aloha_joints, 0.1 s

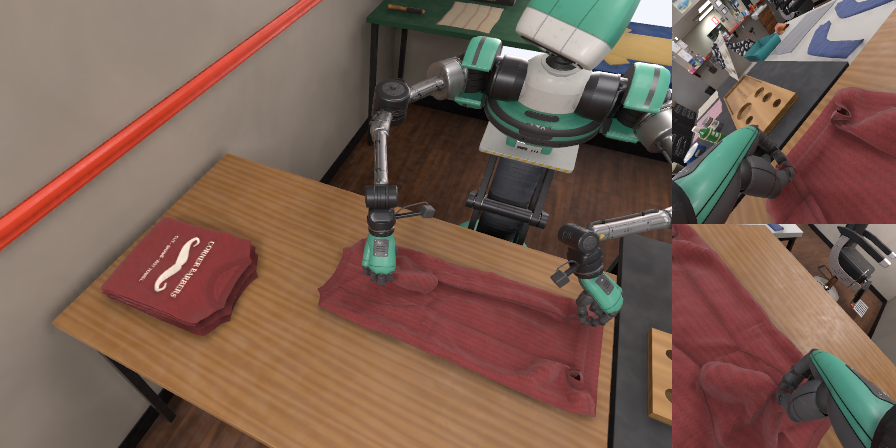R joints 101 37 -98 61 97 -64 7, 652 -232 884, -30 0 -95, 91 29 -29, 0, tips 15 46 122, 17 59 126, 4 56 125, -13 52 122, -27 53 109. L joints 87 37 -85 90 48 -107 119, 572 226 860, -1 0 -100, -33 -94 0, 0, tips 18 -43 123, 17 -53 124, 7 -45 63, -10 -43 56, -22 -42 51. Torso joints 212. Base. Camera 1256 -60 1746, -60 -31 -74, -43 90 -3
[1.510, 0.649, -1.475, 1.568, 0.843, -1.875, 2.075, 0.00, 0.018, -0.043, 0.123, 0.017, -0.053, 0.124, 0.007, -0.045, 0.063, -0.010, -0.043, 0.056, -0.022, -0.042, 0.051, 1.756, 0.654, -1.705, 1.057, 1.687, -1.114, 0.120, 0.00, 0.015, 0.046, 0.122, 0.017, 0.059, 0.126, 0.004, 0.056, 0.125, -0.013, 0.052, 0.122, -0.027, 0.053, 0.109, 0.212, 0.000, 0.000, 0.000]

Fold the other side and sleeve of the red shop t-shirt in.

[1.500, 0.626, -1.469, 1.526, 0.845, -1.890, 2.107, 0.00, 0.019, -0.072, 0.106, 0.023, -0.025, 0.107, 0.007, -0.045, 0.063, -0.010, -0.042, 0.056, -0.021, -0.041, 0.052, 1.729, 0.618, -1.695, 0.989, 1.702, -1.114, 0.067, 0.00, 0.019, 0.072, 0.107, 0.020, 0.038, 0.117, 0.005, 0.047, 0.120, -0.013, 0.051, 0.122, -0.027, 0.054, 0.109, 0.212, 0.000, 0.000, 0.000]
